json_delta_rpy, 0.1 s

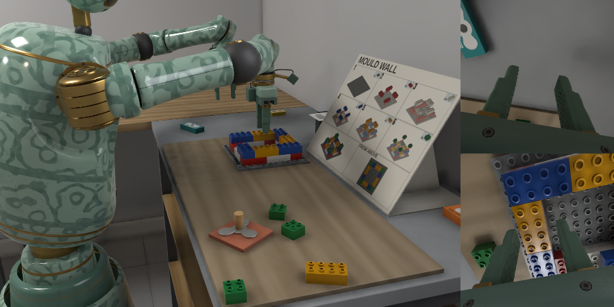R 591 18 75, 0 -1 -100, -13 -99 1, 41. L 575 284 112, 0 -1 -100, 99 -14 1, 41. Base. Camera 63 -1149 459, 32 88 -34, 93 -35 -3

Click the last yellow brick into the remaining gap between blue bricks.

{"right": {"position": {"x": -5.4, "y": -19.4, "z": 5.5}, "rotation": {"roll": 0.1, "pitch": 0.1, "yaw": -0.2}}}
